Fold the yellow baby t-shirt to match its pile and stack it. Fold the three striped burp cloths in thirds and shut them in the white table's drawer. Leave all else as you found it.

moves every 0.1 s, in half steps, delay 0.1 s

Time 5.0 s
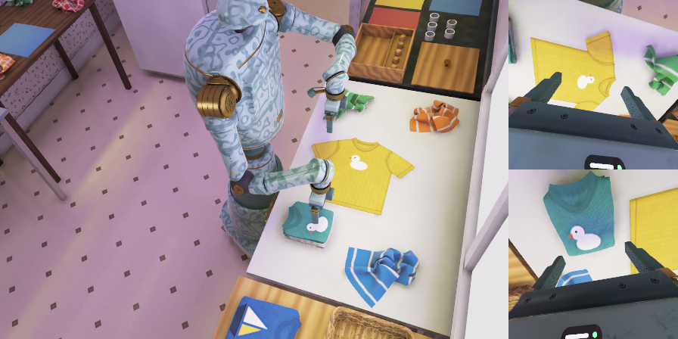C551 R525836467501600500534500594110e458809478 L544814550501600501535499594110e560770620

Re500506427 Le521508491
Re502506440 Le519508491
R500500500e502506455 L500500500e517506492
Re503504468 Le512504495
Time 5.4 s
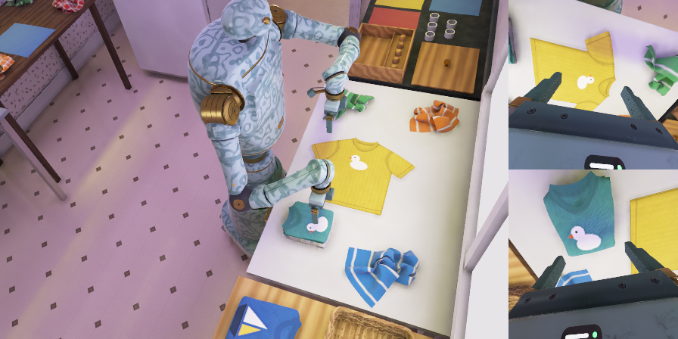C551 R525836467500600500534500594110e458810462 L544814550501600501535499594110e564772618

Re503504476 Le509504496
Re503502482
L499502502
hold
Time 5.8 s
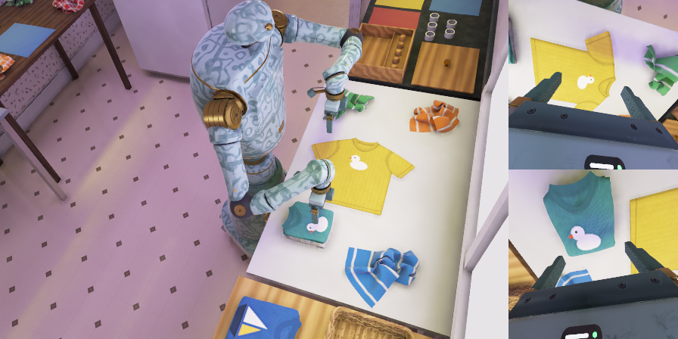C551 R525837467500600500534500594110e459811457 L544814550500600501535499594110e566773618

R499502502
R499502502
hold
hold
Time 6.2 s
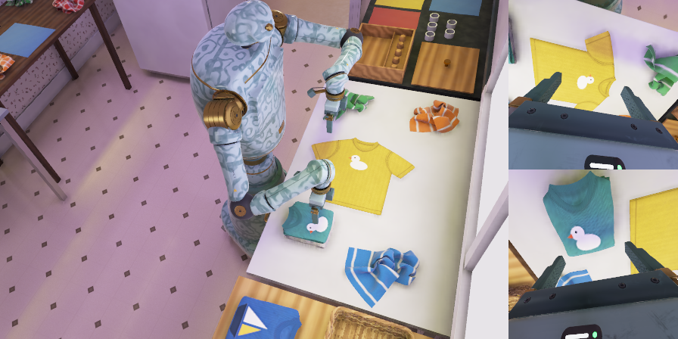C551 R525837467500600500534500594110e459811456 L544814550500600501535499594110e566773618

R507500504501494498460 L510500501500508500460
R517500507501484498460 L520502502500516500460
R526500509498476499460e526496495 L535504501500524500460
R532502513498470499474 L543506502500530500476
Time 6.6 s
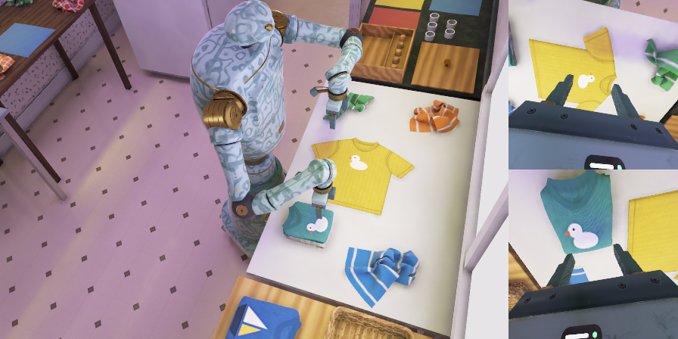C551 R528837468501600500524499597062e462811457 L549814550500600501544499590059e566775619

R534504514500468500500 L545508502500534500500
R534502514500466500500 L543510502500534500500
R534504514500466500500 L541514503500532500500e488530505
R534506514500466500500 L541516501500532500500e487534503
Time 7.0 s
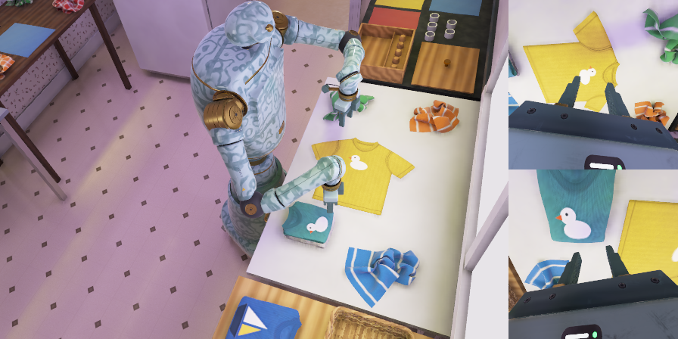C551 R534837471500600500503500600046e468810457 L557816550500600501563499578046e565778620

R534508514500468500500 L541518501499534498500
R532508513500468500500 L541520501499534498500
R532508513500466500500 L539524503501534498500
R532510513501466498500 L539526503500532500500
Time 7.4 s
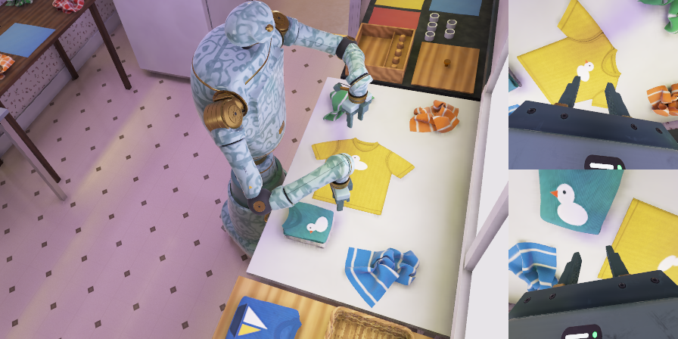C551 R541839474500600500479500598046e474810459 L566820551500600501580500560046e562784621

R532512511499468498500 L537526502498532499500
R532512513498468499500 L537528502499534498500e486522498
R532512513500466500500e528504526 L537532502501534498500
R532514511500466500500e526508534 L537534502501534498500
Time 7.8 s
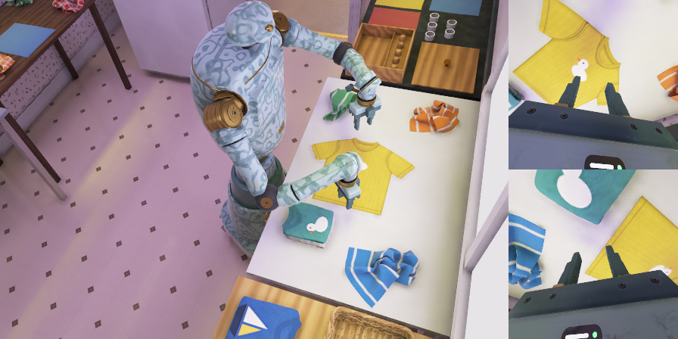C551 R548842476500600500455500589046e480809463 L574826551500600501592500539046e559790620

R532518513500468500500e523510536 L535536501498532499500
R532516511501468498500e524506534 L533536501499532498500
R530518512501468498500e524506534 L533538501501534498500
R530518512498466499500e523504536 L533538501501534498500
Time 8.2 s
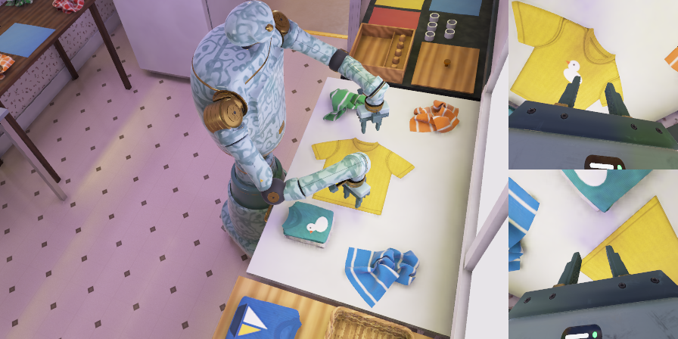C551 R555846479500600501435500576046e485811470 L581835552500600501599500515046e555796618

R530520511498466499500e525504538 L532540503499534498500
R532520511500468500500e524504540 L531544502499534498500
R530522512500468500500e524502540 L531546502501532498500
R530526512498468499500e524500542 L531548500501532498500
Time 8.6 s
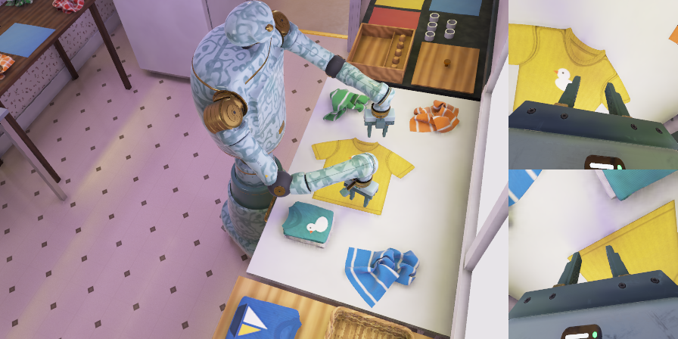C551 R562850481500600500419500558046e491811478 L588844552499600501600501490046e551801614

R530538511499470498500e523502552 L529562500498530499500
R528550512501474498500e523502560 L527576501498528499500
R522548510500480500500e518500553 L520568502499522498500
R515534506498486499500e514498539 L515548500499514496500
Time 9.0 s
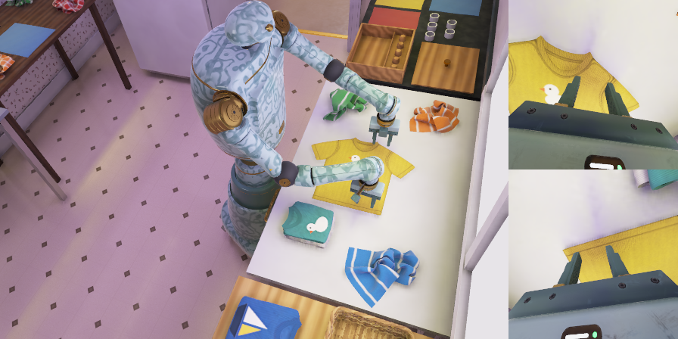C551 R568859483500600500408500540046e496811488 L594858553498600501595502470046e549803610

R508516502498492499500 L507524498499506498500
L502506499
hold
R498500501
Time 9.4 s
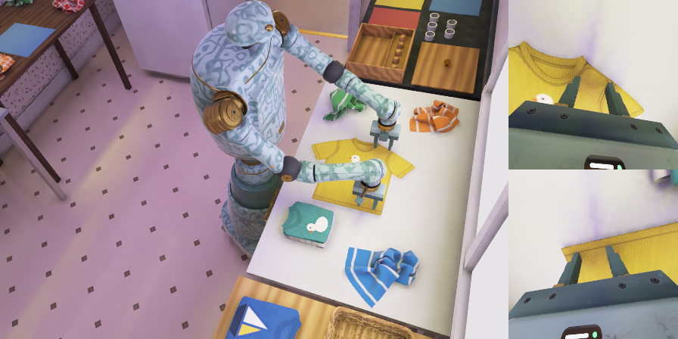C551 R570862484500600500406500535046e498811493 L595863553499600500594501466046e549803609

hold
hold
hold
R498498499 L498498499
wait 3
R500504500 L500504500
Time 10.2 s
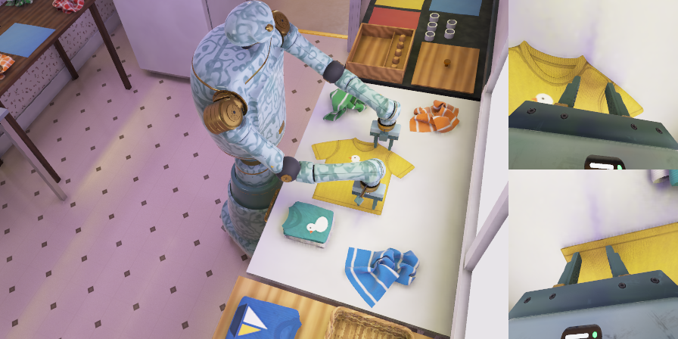C551 R570862484500600500406500535046e498811493 L595863552500600500594500466046e549803609

R500510500 L502510499500502500500
R499514502 L503512497
R500514500 L501510496
R500508500 L500506500
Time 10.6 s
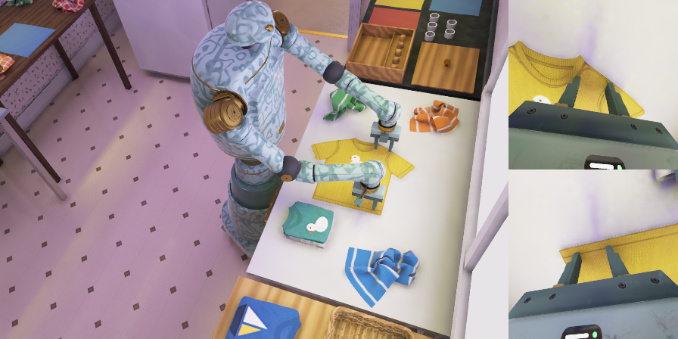C551 R570865484500600500406500535046e498811494 L595865552500600500594500465046e549803608

L500502500
hold
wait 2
R498502499 L498502499
R498504499 L498504499
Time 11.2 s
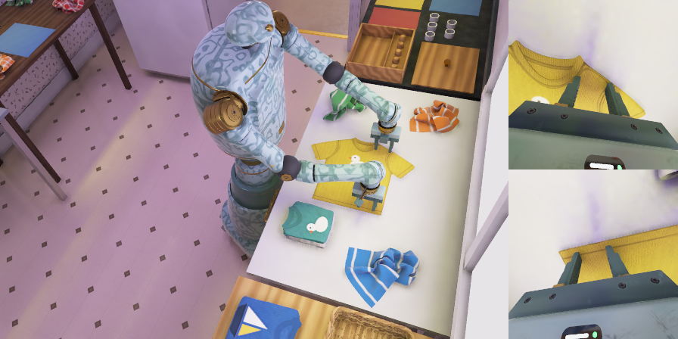C551 R570865484500600500406500535046e498811494 L596865552500600500594500465046e549803607

R499506502 L498506501
R500506500 L499506502
L500506500
L501506498
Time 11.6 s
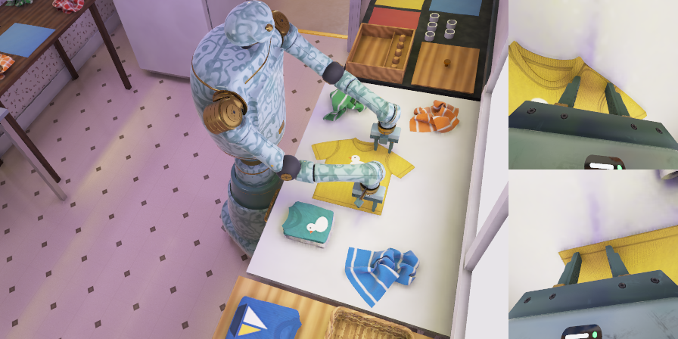C551 R570866484500600500406500535046e498811495 L595867552500600500594500465046e548803607

L500506500500500500497
L500506500501500498509
hold
hold
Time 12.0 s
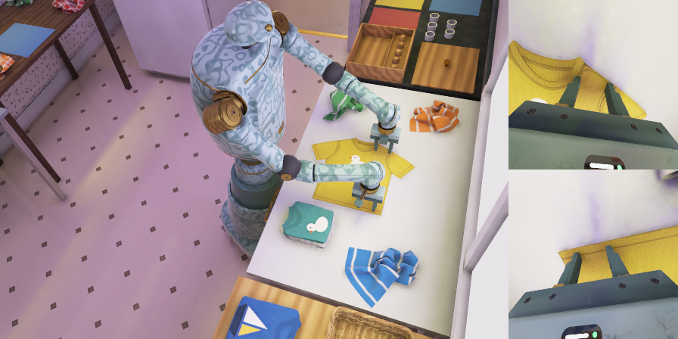C551 R570866484500600500406501535046e498811495 L595867552500600501594500465046e548803607

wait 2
R498506499502498501497 L500504500500500500497
hold
R500504500500500500497 L500504500498500499497
L500506500
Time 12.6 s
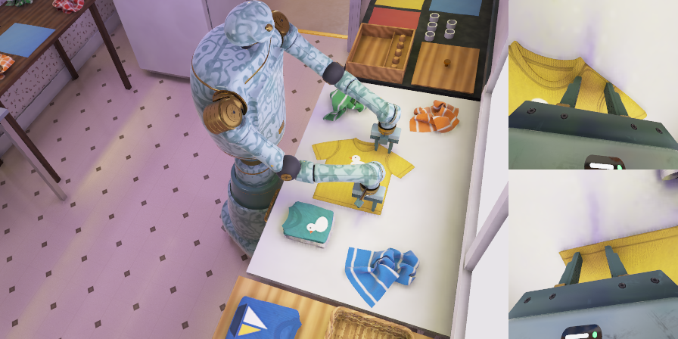C551 R570866484500600500406500534041e498811494 L595867552500600501594500465041e549803606

R498506499500500500497 L500506500500500500497
L500504500
R500506500500500500497 L500504500501500498497
hold
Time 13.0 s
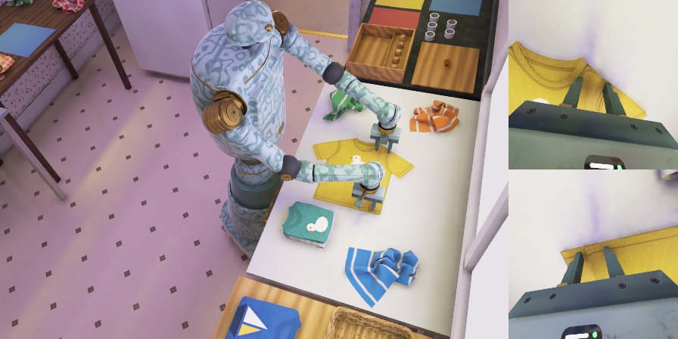C551 R570866484501600500406501535035e498811494 L595867552500600501594500465036e549803606

R498504499500500500497 L500506500500500500497
L500506500
R500506500499500502497 L500506500498500499497
hold
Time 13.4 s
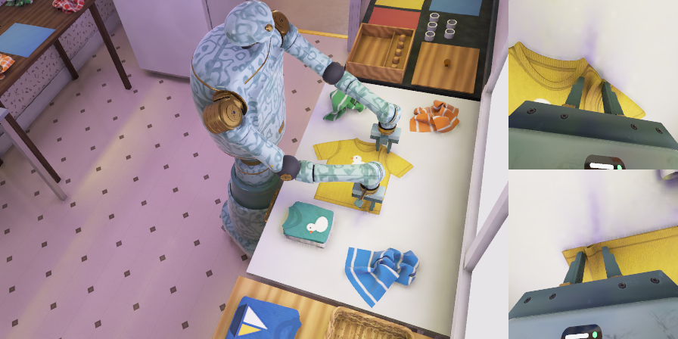C551 R570866484501600500406501535030e498811495 L595867552500600501594501465030e549803606

R498506499500500500497 L499504502500500500497
hold
R498506499500500500497 L500506500501500498497
hold
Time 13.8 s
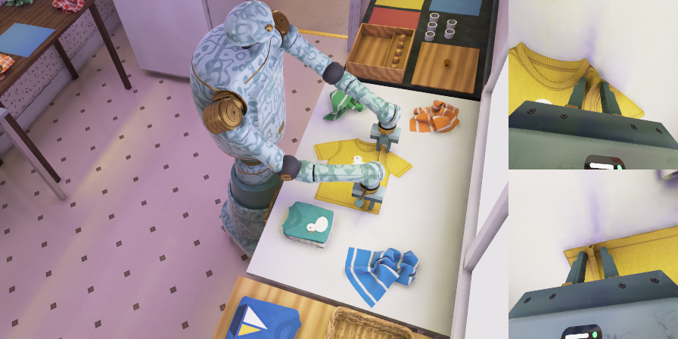C551 R570866484501600500406501535025e498811495 L595867552500600500594501465025e549803607

R500504500500500500497 L500506500500500500497
R500506500
R500506500500500500497 L500504500500500500497
hold
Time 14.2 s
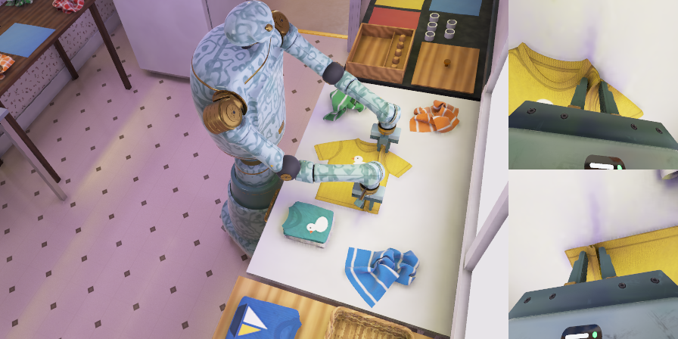C551 R570866484501600500406501535020e498811495 L595867552500600501594501465020e549803606

R498506499499500502497 L500506500500500500497
hold
R500506500500500500497 L500506500498500499497
hold
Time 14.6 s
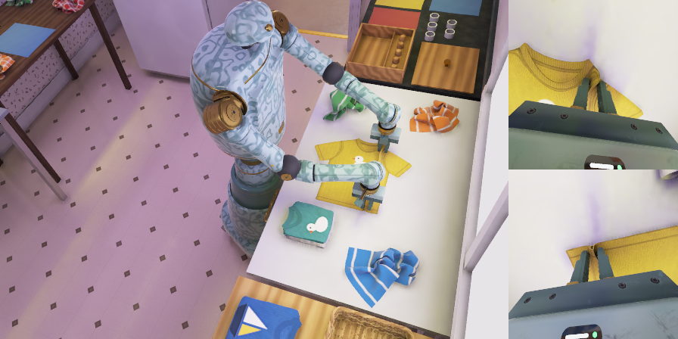C551 R570866484500600500406500535014e498811495 L595867552500600501594501465014e549803606

R498506499500500500497 L499504502500500500497
hold
R498504499500500500497 L500506500500500500497
R498506499
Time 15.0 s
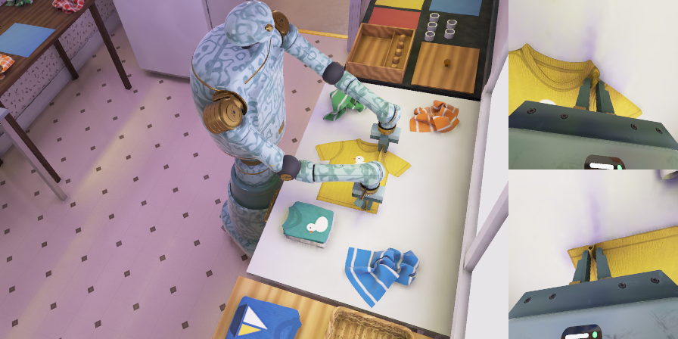C551 R570866484501600500406501535008e498811495 L595867552500600500594500465008e549803607

R500506500500500500497 L500506500501500498497
hold
L500504500500500500500
L500506500
hold
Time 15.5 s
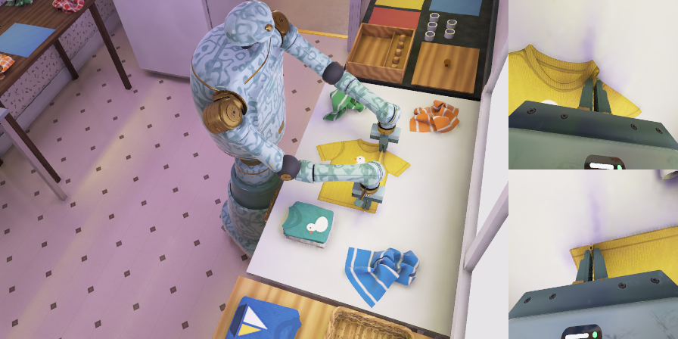C551 R570866484501600500406501535005e498811495 L595867552500600500594500465005e548803607

R498506499499500502507 L500506500500500500507
L500504500
hold
L500506500
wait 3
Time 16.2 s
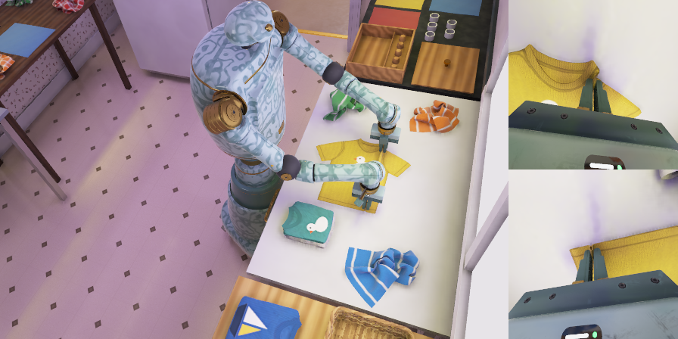C551 R570866484500600500406500535005e498811495 L595867552500600500594500465005e548803607

hold
hold
L500504500
hold
hold
L500506500
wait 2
R501492498502500501490 L499490502500500500490
R501476496 L501474502
R503454497 L502454501
R505442497501500498500 L502440501499500498500
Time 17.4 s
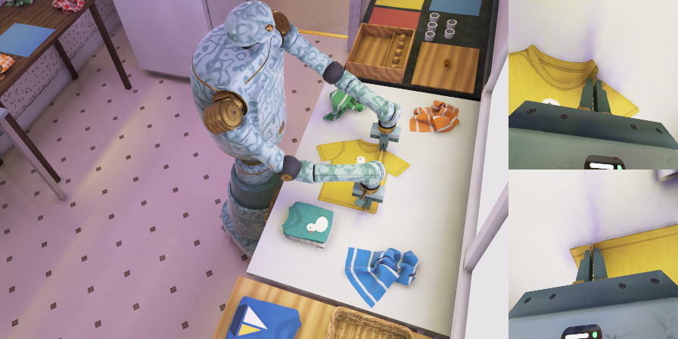C551 R570864483500600500406500535004e498811494 L596864552500600500594500465004e549803608

R507436498497500495500 L504434499498500493500
R507436496496500491500e496498476 L507434498496500491500
R507434496495500488500 L507434498496500491500
R507434496497500489500 L507434498497500489500
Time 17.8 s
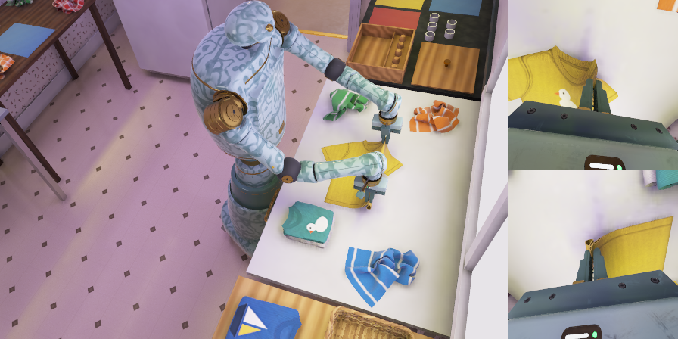C551 R572851483504600499406505535004e498810490 L597851552504600498594495465004e551801611

R507434496495500488500 L507434498495500488500
R507434496495500488500 L509434498495500488500
R509434496495500488500 L509436496495500488500
R511436497497500489500e508482473 L509436496495500488500
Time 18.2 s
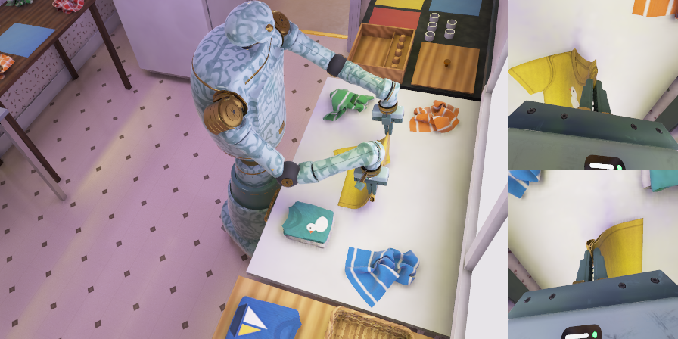C551 R573837482513599495407514534004e498809486 L599837551513599495593486466004e553799614

R512436493495500488500 L511436497496500486500
R512436493496500486500 L512436495496500486500
R514436494496500486500 L514436494496500486500
R516436494496500486500 L516436494495500488500
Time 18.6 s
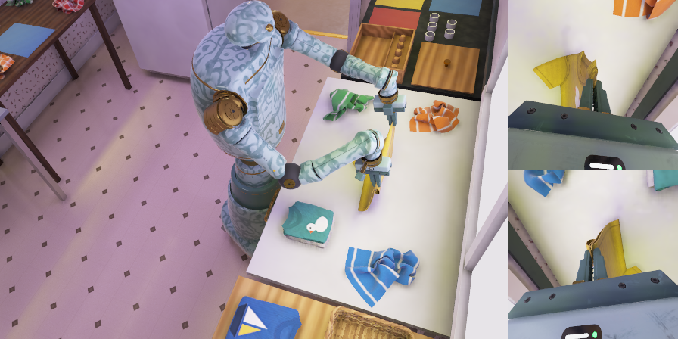C551 R576823481522597492409524534004e500805481 L601824550523597491591476466004e556795615

R521436493494500486500 L521436493496500486500
R523436492494500486500 L521438493496500486500e513480491
R524438490496500486500 L523438492496500486500e511480489
R524436488496500486500 L525436491496500486500e511476489
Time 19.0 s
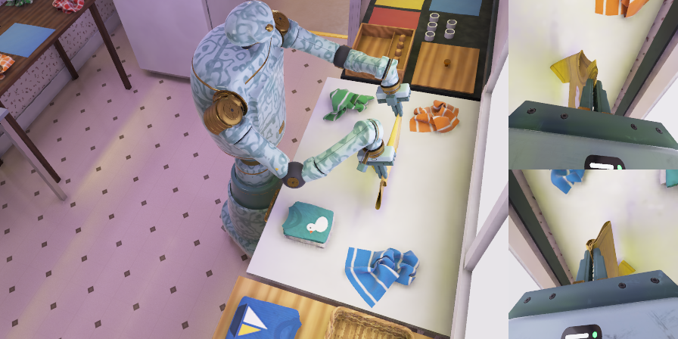C551 R580810480532594489412534532004e504800478 L605810549532594488588466467004e559790614

R526436489496500486500 L525436491496500486500
R525440491494500486500e520472495 L525440491496500486500
R521452491495500488500 L521450491495500488500
R514466494496502491500 L514466494496500491500
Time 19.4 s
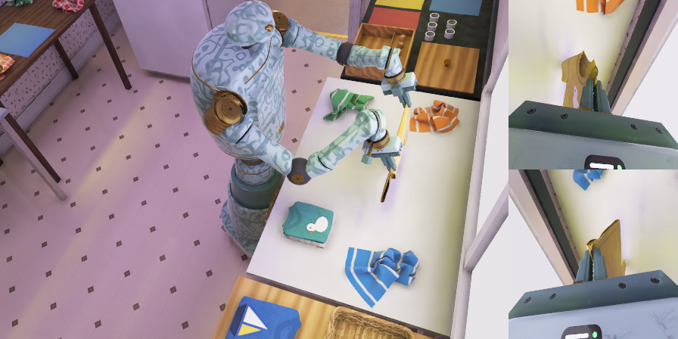C551 R586795477542590485416544531004e509793477 L612796546541590485584456468004e562783611

R507482498 L507482498
R502494501
hold
hold
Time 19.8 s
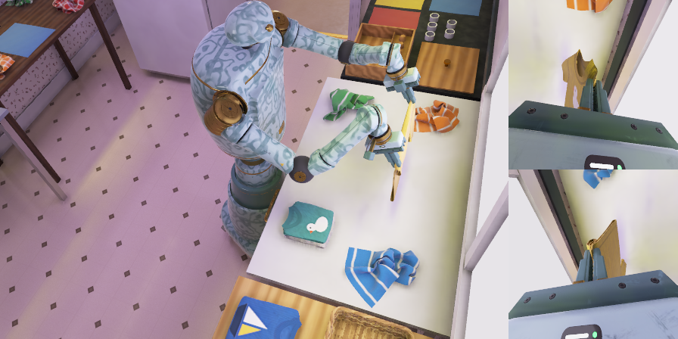C551 R588792477544588484417547531004e510792478 L613793546544588484583453469004e563782611

hold
hold
hold
hold
